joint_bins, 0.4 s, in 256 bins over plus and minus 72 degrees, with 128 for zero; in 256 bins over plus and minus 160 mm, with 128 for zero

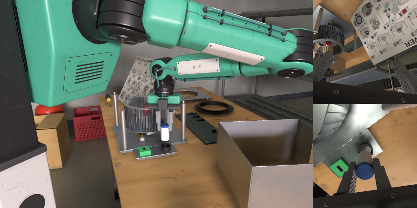R joints 70 47 -103 137 -120 83 68, 332 -165 99, 0 -1 -100, 44 -90 1, 28. L joints 71 68 -54 101 113 -82 -60, 575 337 384, 14 -59 -79, 99 1 16, 110. Torso joints 712. Base. Camera -330 -602 439, 78 55 -30, 57 -82 -3

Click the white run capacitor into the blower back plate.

123 128 126 124 122 124 126 44 128 128 128 128 128 128 128 255 128 128 128 128
